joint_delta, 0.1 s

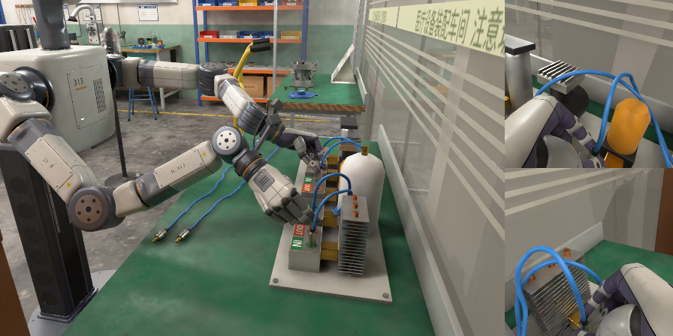R joints 47 14 -23 79 -12 -74 98, 778 -259 897, 68 20 -70, 37 -93 9, 7, tips 15 31 124, 15 63 126, 7 43 74, -10 40 66, -21 39 59. L joints 86 12 -100 69 30 -60 140, 781 7 894, 55 -45 -70, -69 -71 -9, 1, tips 16 -35 125, 16 -57 126, 7 -45 63, -10 -43 56, -22 -41 51. Torso joints 594. Base. Camera 808 -936 1278, -20 90 -38, 98 22 0

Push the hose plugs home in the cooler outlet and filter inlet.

R502499499493500503500493t500505500i500495500m500500500r500500500l501500500 L493495496488502506497499t495489496i502512496m500500500r500500500l500500500 B500500500
